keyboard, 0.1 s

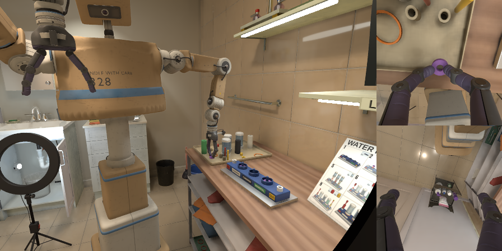R -332 14 539, 0 100 0, 86 0 52, 126, tips 0 -74 146, 0 74 147. L 131 432 1135, 0 100 1, 41 1 -91, 13, tips 0 15 146, 0 -15 147. Base. Camera 1286, 0 22 98, 100 2 0

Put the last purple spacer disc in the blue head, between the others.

L> d2 r7 s3 x13
